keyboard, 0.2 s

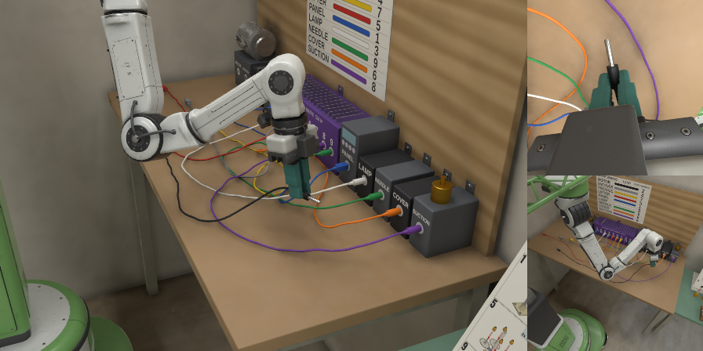R 62 593 1030, 14 98 -14, -70 0 -71, 12. Base. Camera 1553, -1 48 88, 100 2 0

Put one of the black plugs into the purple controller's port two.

> d8 r6 w42 q5 x12
